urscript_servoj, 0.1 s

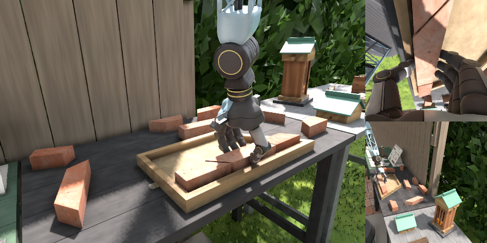R joints 1 36 -28 140 1 8 24, 384 -246 63, -14 -24 -96, 66 -75 9, 48, tips 0 -36 175, 30 35 178, 0 35 178, -30 36 178. Torso joints 504. Base. Camera 471 365 363, 13 -94 -33, -99 -13 -4
servoj([0.0227, 0.6303, -0.4834, 2.4509, 0.0119, 0.1442, 0.4247])
rq_move(174)
set_thumb([0.000, -0.036, 0.175])
set_index([0.030, 0.035, 0.178])
set_middle([0.000, 0.035, 0.178])
set_ring([-0.030, 0.036, 0.178])
set_torso([0.504])
set_base([0.000, 0.000, 0.0000])

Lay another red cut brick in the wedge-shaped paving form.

servoj([0.0159, 0.6329, -0.4880, 2.4551, 0.0133, 0.1329, 0.4288])
rq_move(172)
set_thumb([0.000, -0.037, 0.175])
set_middle([0.000, 0.036, 0.178])
set_base([0.000, 0.000, 0.0003])
